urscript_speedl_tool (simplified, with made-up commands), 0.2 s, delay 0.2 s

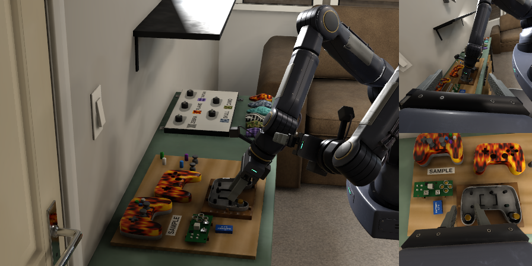R 99 802 1487, -49 87 6, 11 0 99, 42. L 229 569 1264, -30 26 92, 90 40 18, 110. Base. Camera 1700, 0 39 92, 100 -1 0

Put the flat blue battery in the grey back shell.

right: speedl(in_tool([0.009, -0.158, 0.047, 0.01, 0.03, -0.06]), a=5)
right: rq_move(158)
left: speedl(in_tool([0.000, 0.000, 0.000, 0.00, 0.00, 0.00]), a=5)
left: rq_move(0)
set_base([0.000, 0.000, 0.00])
